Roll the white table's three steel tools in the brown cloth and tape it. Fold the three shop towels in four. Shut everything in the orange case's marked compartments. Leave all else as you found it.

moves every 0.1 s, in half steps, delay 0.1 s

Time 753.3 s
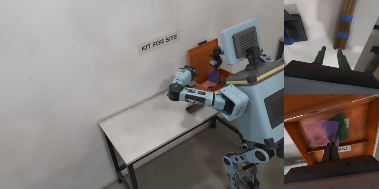C535 R638772698498600499585502553003e712723675 L565771624500600500544500410037e532715555

R517518511497500508500
R524516514495500507500
R530514519495500509500
R531516519494500511500e540506500
R533516521494500511500
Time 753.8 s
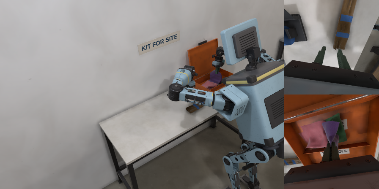C535 R644777702491599495584510553003e719727676 L565771624500600500544500410037e532715555

R535518522493500509500
R533520519493500509500
R531526519495500509500
R530526519494500511500
R530528519495500509500
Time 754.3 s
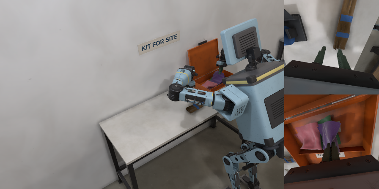C535 R653783707483598489583521552003e728730675 L565771624500600500544500410037e532715555

R528528516497500510500
R526530516497500508500
R522528514495500507500
R520528513495500505500
R519528511497500504500
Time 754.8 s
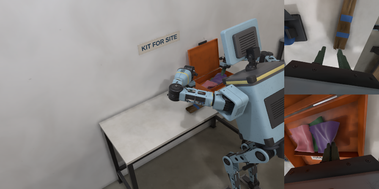C535 R660790712476596484581529551003e734735674 L565771624500600500544500410037e532715555

R515526510499500504500
R513524508499500504500
R513522508
R511518508498500502500
R507514505
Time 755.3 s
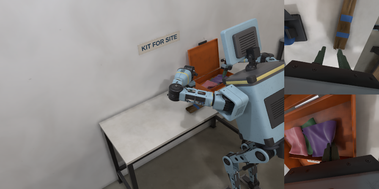C535 R664797714473595483580532550003e736739673 L565771624500600500544500410037e532715555

R506510503
R504506501
hold
hold
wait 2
R500500500500500500514
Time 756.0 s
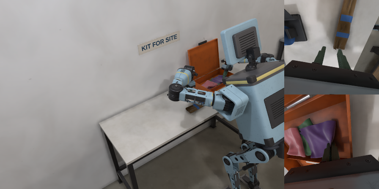C535 R665799715473595483580532550003e737740673 L565771624500600500544500410037e532715555

R500498500500500500505
R500498500500500500508
hold
hold
hold
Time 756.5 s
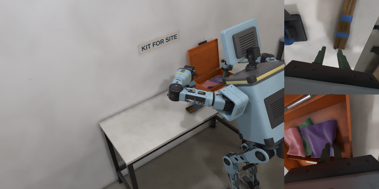C535 R665798715473595483580532550013e737740673 L565771624500600500544500410037e532715555

R500500500500500500507
R500498500
hold
hold
R500490500
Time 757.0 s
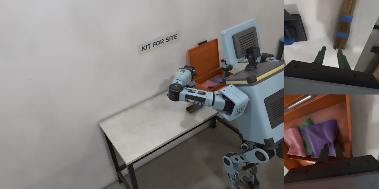C535 R665798715473595483580532550020e737740673 L565771624500600500544500410037e532715555

R504474503
R506462503500500500504
R506458503
R494458497503500496506
R478458486507500491500
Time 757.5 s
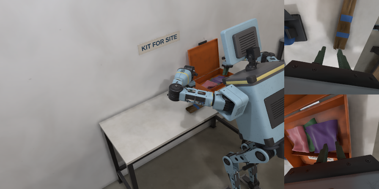C535 R665789715474595483581531550026e738736673 L565771624500600500544500410037e532715555

R463458478510500485500
R460458474509500481500
R459458476509500481504
R459458476511500481500
R454466473510500485500e455468505
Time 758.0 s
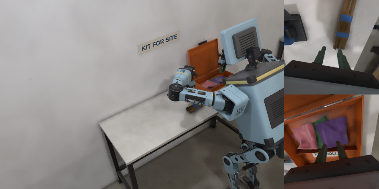C535 R656779709487599492584516552030e731730675 L565771624500600500544500410037e532715555

R442482469506498489500
R434494468503500492500
R432500467503500494500
R434496468503500494503
R434496466503500494500
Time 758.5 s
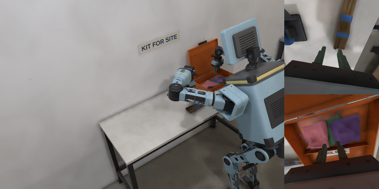C535 R638775700496600497585505553031e713725675 L565771624500600500544500410037e532715555

R432498465505500495503
R432498467505500495500
R447498476
R474498488
hold
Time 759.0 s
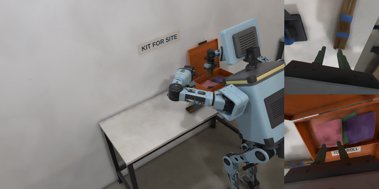C535 R624774693500600500585500553034e698724673 L564771624500600500544500410037e532715555

hold
hold
R495502495500514500500
R489502492500528500500
R485502492500532500500
